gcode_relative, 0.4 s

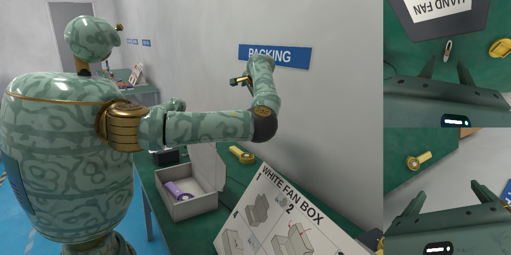R 671 -217 360, 57 48 -67, 22 70 68, 110. L 583 88 72, 13 -14 -98, 73 69 0, 51. Base. Camera -185 -717 605, 66 65 -37, 70 -72 -2

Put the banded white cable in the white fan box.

T1 G91 G1 X0.0 Y0.0 Z0.0 A0.0 B0.1 C0.0 S110.0
T2 G91 G1 X1.2 Y-0.4 Z-2.8 A-0.1 B0.1 C0.4 S50.7
